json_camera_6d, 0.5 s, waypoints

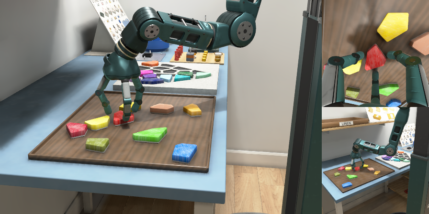R -101 10 1090, 0 95 32, 97 8 -23, 63, tips 0 -40 152, 35 20 152, -34 19 152. Base. Camera 395, 0 -95 -32
{"arm": {"position": [-0.101, 0.010, 1.090], "rotation": [0.240, -0.315, 0.918, 0.971, 0.078, -0.226], "gripper": 0.063, "thumb": [0.000, -0.040, 0.152], "index": [0.035, 0.020, 0.152], "middle": [-0.034, 0.019, 0.152]}, "base": [0.000, 0.000, 0.000]}

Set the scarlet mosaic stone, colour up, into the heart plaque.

{"arm": {"position": [-0.101, 0.022, 1.094], "rotation": [0.240, -0.314, 0.918, 0.971, 0.081, -0.227], "gripper": 0.049, "thumb": [0.000, -0.035, 0.153], "index": [0.027, 0.016, 0.152], "middle": [-0.030, 0.017, 0.152]}, "base": [0.000, 0.000, 0.000]}
